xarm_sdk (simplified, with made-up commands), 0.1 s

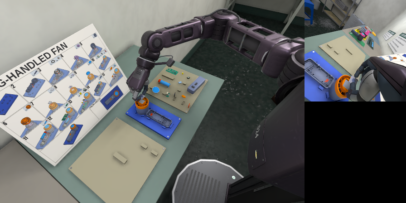R 485 -87 93, 1 3 -100, 17 99 3, 7, tips 15 24 91, 15 52 92, 5 37 54, -9 35 48, -18 35 44. Base. Camera 278 238 561, 27 -55 -79, -91 -42 -2
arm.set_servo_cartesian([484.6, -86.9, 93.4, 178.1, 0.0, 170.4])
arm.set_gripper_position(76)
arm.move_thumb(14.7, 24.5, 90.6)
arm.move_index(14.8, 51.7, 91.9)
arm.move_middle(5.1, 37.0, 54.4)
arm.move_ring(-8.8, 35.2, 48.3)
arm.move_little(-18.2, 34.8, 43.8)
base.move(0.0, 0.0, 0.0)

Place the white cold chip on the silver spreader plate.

arm.set_servo_cartesian([485.4, -86.0, 86.9, 179.0, -1.1, 170.8])
arm.set_gripper_position(0)
arm.move_thumb(14.8, 29.4, 88.5)
arm.move_index(15.4, 46.7, 89.7)
arm.move_middle(5.1, 37.0, 54.8)
arm.move_ring(-8.5, 34.9, 48.6)
arm.move_little(-17.8, 34.4, 43.9)
base.move(-0.1, 0.0, 0.0)
